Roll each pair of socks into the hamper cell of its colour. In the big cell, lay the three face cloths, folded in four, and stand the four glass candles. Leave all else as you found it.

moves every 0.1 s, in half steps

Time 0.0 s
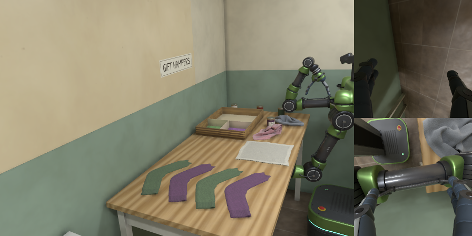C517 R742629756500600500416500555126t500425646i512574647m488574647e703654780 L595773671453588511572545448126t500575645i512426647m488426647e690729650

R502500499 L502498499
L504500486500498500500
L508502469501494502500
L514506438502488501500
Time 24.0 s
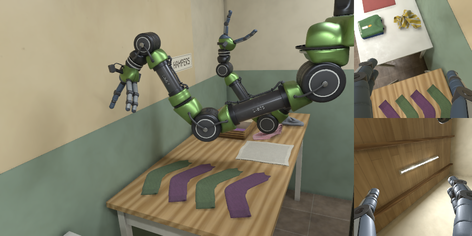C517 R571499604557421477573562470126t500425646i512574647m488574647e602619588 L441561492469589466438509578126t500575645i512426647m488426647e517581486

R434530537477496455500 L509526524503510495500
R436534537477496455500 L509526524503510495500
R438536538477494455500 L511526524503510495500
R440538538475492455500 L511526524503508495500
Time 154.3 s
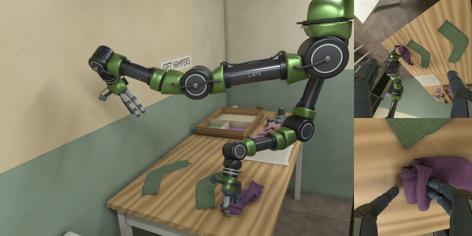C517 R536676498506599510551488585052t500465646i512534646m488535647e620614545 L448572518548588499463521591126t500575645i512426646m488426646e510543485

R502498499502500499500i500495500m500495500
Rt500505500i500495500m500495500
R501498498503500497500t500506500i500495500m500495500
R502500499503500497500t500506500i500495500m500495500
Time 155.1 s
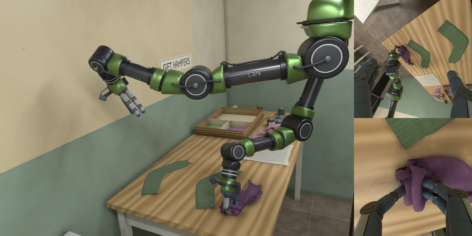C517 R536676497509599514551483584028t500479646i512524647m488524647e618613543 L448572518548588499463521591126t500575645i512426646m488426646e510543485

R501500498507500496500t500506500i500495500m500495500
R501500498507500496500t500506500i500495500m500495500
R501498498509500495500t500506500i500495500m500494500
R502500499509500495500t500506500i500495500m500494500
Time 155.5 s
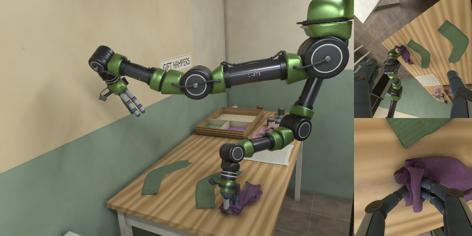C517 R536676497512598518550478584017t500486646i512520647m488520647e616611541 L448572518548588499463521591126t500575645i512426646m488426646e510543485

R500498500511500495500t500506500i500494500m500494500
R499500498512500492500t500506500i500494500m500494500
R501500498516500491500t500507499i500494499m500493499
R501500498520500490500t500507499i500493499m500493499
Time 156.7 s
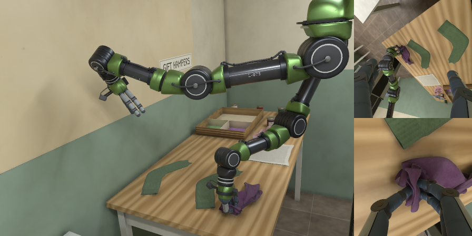C517 R536676497521592534548460579005t500493646i512515647m488515647e607605534 L448572518548588499463521591126t500575645i512426646m488426646e510543485

hold
hold
hold
R502496501493500504500
R503492503488500508500
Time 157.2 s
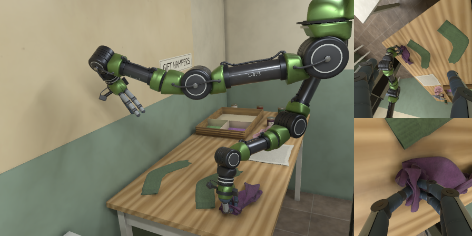C517 R536676497520593532548462579005t500493646i512515647m488515647e608605535 L448572518548588499463521591126t500575645i512426646m488426646e510543485

R505486505479500512500
R506482507471500516500
R507478509466500520500
R507476510463500523500
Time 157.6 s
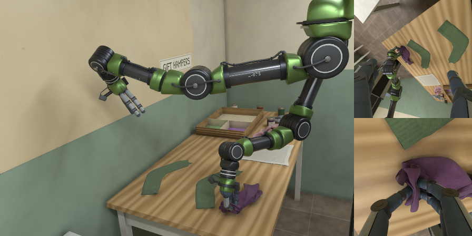C517 R536673497511598518550479584005t500493646i512515647m488515647e615611541 L448572518548588499463521591126t500575645i512426646m488426646e510543485

R510478512463500523500
R510482514463500523500
R513486515463502523500
R513490517463502523500
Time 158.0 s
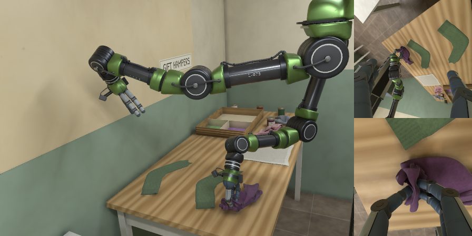C517 R537671499498600497552503585005t500493646i512514647m488514647e626616549 L448572518548588499463521591126t500575645i512426646m488426646e510543485

R514490519463502523500
R514492521465502522500
R516494520465502522500
R516496520463502523500
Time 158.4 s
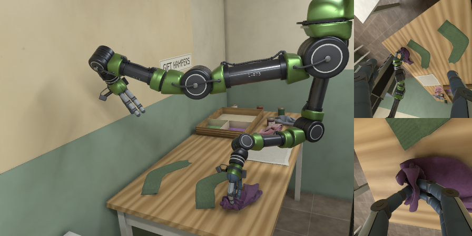C517 R539670501486597478551526582004t500493646i512514647m488514647e636620555 L448572518548588499463521591126t500575645i512426646m488426646e510543485

R517500522463502523500
R517502524463502523500
R517506524463502523500
R517510524463502523500
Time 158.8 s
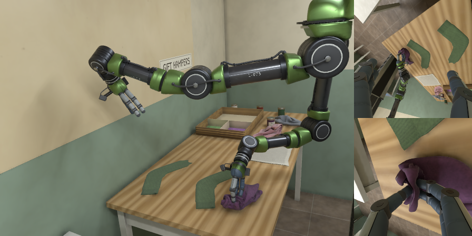C517 R541670504474587459547548574004t500492646i512514647m488514647e647622559 L448572518548588499463521591126t500575645i512426646m488426646e510543485

R517512524463502523500
R515512525465502522500
R514510521470502519500
R511508518475502515500
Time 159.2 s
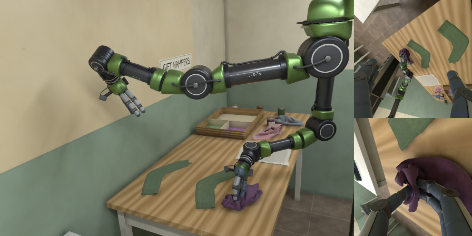C517 R543672507465575444541566563004t500492646i512514647m488513647e653622561 L448572518548588499463521591126t500575645i512426646m488426646e510543485

R507504510484502511500
R504500505491502507500
hold
hold
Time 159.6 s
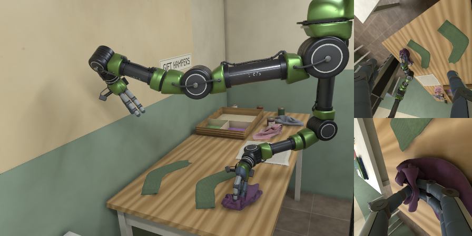C517 R543672508461571441539571559004t500492646i512514647m488513647e655622562 L448572518548588499463521591126t500575645i512426646m488426646e510543485

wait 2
Rt500515492i500489495m500489495
Rt500499497i500501498m500501498
Rt500481499i500514500m500514500
Rt500478500i500518501m500518501
Rt500476500i500517501m500518501
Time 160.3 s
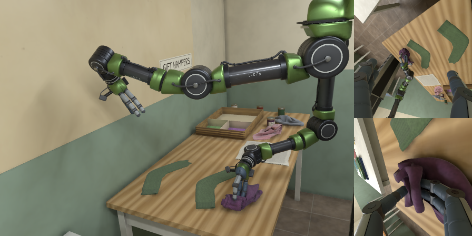C517 R543672508461571441539571559029t500478645i512524647m488523647e655622562 L448572518548588499463521591126t500575645i512426646m488426646e510543485

Rt500488500i500509500m500509500
Rt500496500
hold
R505500503507500496500m500502500
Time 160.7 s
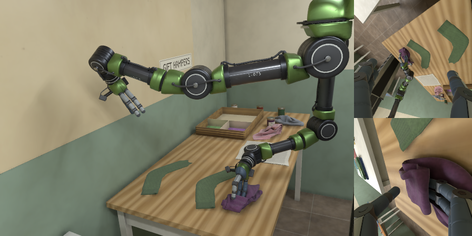C517 R543672508461571441539571559047t500467646i512531646m488531647e655622562 L448572518548588499463521591126t500575645i512426646m488426646e510543485

R505496503519500486500i500502500
R505494505531500479500
R505492505539500475500m500502500
R504492507542500474500m500501500
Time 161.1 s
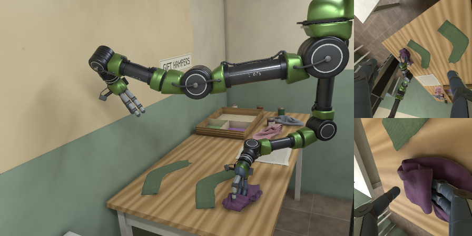C517 R544672509470583453545555570049t500467646i512532646m488533646e654622561 L448572518548588499463521591126t500575645i512426646m488426646e510543485

R504492507544500473500i500500501
R502494508544502473500i500499500m500499500
R505496509544502473500i500499500
R504498507544502473500
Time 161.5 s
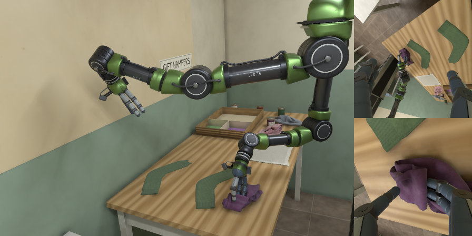C517 R545672510484595475552530580048t500467646i512532647m488532646e648622560 L448572518548588499463521591126t500575645i512426646m488426646e510543485

R504502507544502473500
R504504505544500473500
R504506505544500473500
R504506505542500474500
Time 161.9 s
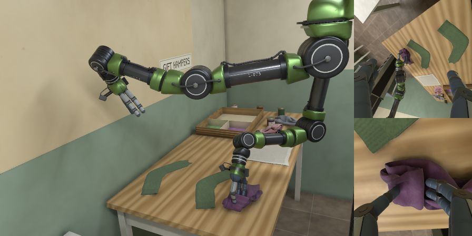C517 R545673512499600499554502584048t500467646i512532647m488532647e639621556 L448572518548588499463521591126t500575645i512426646m488426646e510543485

R505508503542500474500
R505506505533500478500
R506502507521500486500
R506500507
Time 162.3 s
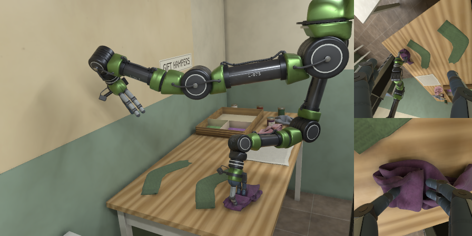C517 R546674513510598516554481582048t500467646i512532647m488532647e630618552 L448572518548588499463521591126t500575645i512426646m488426646e510543485

hold
R505500503502500499500
hold
hold
hold
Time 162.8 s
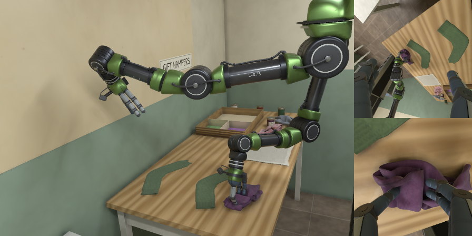C517 R546674513511598517554480582048t500467646i512532647m488532647e630618551 L448572518548588499463521591126t500575645i512426646m488426646e510543485

hold
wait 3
R505496505490502507500t500505500i500495500m500495500
R508492508481504514500
R513490511472506518500t500505500i500495500m500495500
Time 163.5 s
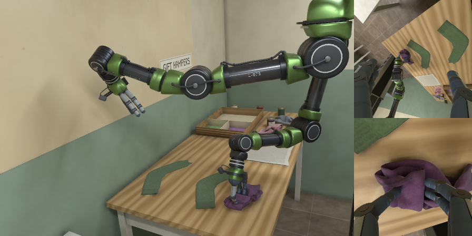C517 R547673513508599513555485582042t500470646i512529647m488529647e633619553 L448573518548588499463521591126t500575645i512426646m488426646e510543485

R513488511471506521500t500505500i500495500m500495500
R513490511476504517500t500502500i500499500m500499500
R511494511482502511500t500508498i500495499m500495499
R511498509488502508500t500513496i500490498m500490498
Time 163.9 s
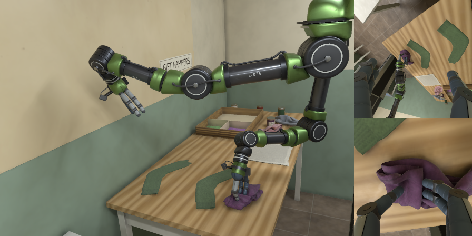C517 R548672515499600499557502582033t500475645i512525646m488525646e641621557 L449572518548588499463521591126t500575645i512426646m488426646e510543485

R511502509490500507500t500515495i500488497m500489497
R511502511490500507500t500509497m500492498
R511502511491500507500t500502500i500497500m500497500
R508506508500500500500t500498502i500500501m500500501
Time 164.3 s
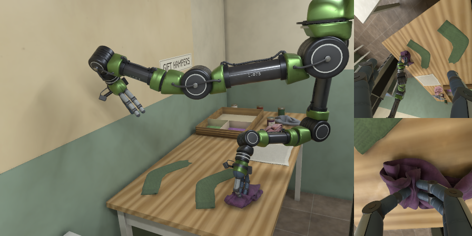C517 R550672516495600493557508581010t500488641i512514644m488515644e646622559 L448572518548588499463521591126t500575645i512426646m488426646e510543485

R505508503509500493500t500496503i500502502m500502502
R502510499516500489500
R501510498518500489500
R499506498514500492500t500499501
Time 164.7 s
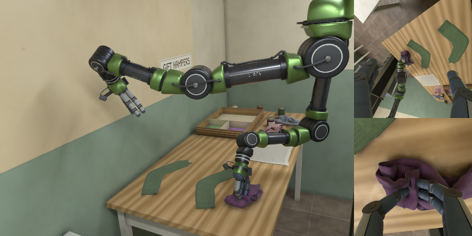C517 R550674516499600499558501582016t500484644i512516646m488517646e643621558 L448572518548588499463521591126t500575645i512426646m488426646e510543485

Rt500499501
Ri500501500
hold
hold
